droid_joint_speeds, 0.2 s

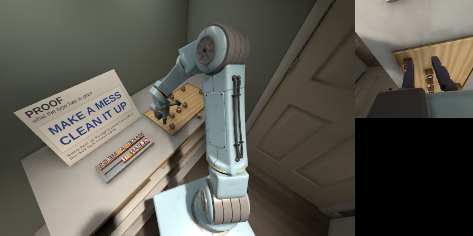R joints 14 31 32 118 -37 44 -96, 488 78 74, -1 0 -100, 87 50 -1, 34. Torso joints 461. Head -18 49. Camera 14 160 646, 63 -21 -75, -31 -95 0

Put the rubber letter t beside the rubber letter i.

[0.45, 0.21, -0.04, -0.43, -0.07, 0.27, -0.69, 0.53, 0.000, 0.00, 0.00]
